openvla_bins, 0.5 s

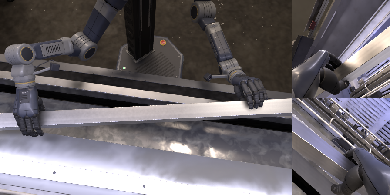R -359 86 897, 5 66 75, 8 74 -67, 69, tips 15 5 124, 21 90 125, 5 88 125, -13 88 121, -27 95 107. L 346 32 875, 15 92 -36, 2 36 93, 30, tips 15 -22 124, 20 -67 124, 4 -68 125, -13 -67 122, -28 -88 110. Camera 1988, 1 -35 -94

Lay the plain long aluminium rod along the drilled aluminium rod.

211 117 116 186 124 131 179 128 128 128 128 128 128 128 128 128 128 128 128 128 125 129 128 128 128 128 128 128 40 128 128 128 128 128 128 128 128 128 128 128 128 128 128 128
